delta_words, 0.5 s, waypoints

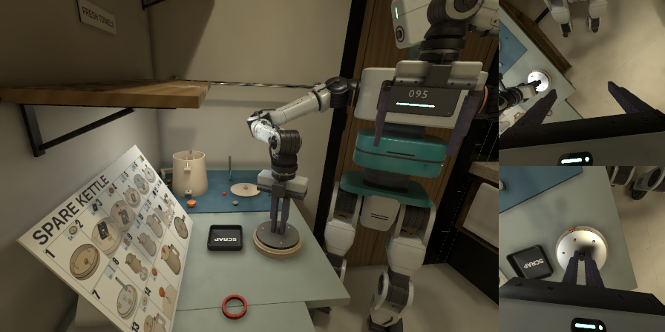R 102 410 589, 1 100 0, 91 -1 -40, 15. L 358 123 503, 0 100 0, 92 0 -40, 128. Base. Camera 1261, 2 35 94, 100 -5 0

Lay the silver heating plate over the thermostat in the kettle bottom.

R down 9 open 15 L right 0 B500500500
